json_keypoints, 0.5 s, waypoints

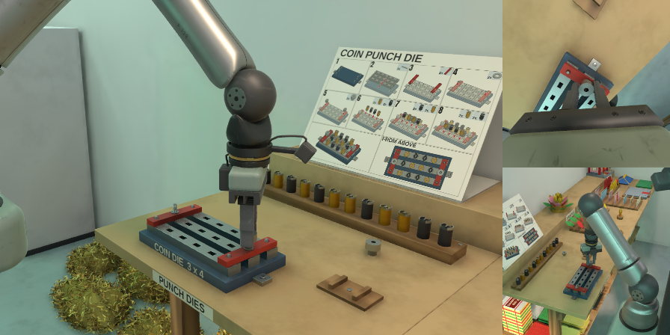R 383 -343 71, 0 0 -100, -78 -63 0, 27. Base. Camera -116 -861 405, 67 69 -29, 72 -69 1
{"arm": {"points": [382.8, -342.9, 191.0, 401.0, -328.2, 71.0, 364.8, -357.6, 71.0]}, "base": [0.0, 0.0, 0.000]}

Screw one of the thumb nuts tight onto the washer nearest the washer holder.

{"arm": {"points": [382.8, -342.8, 190.1, 407.4, -324.3, 70.1, 358.3, -361.6, 70.1]}, "base": [0.0, 0.1, 0.000]}
